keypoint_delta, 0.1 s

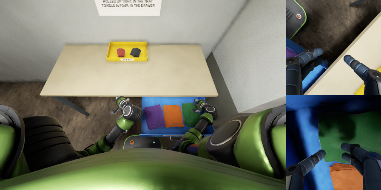R 468 892 334, 0 97 25, 0 25 -97, 32, tips 0 -25 145, 12 24 147, -12 25 146. L -141 662 255, -22 94 26, -60 -34 72, 43, tips 0 31 145, 12 -29 147, -12 -30 147. Base. Head 0 63. Camera 1644, 0 89 45, 100 0 0

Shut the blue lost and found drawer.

R504452479501494512501500504t500498500i500501500m500500501 L500500500497498503503501497t500501500i500500500m500499500 B500500500 E500500
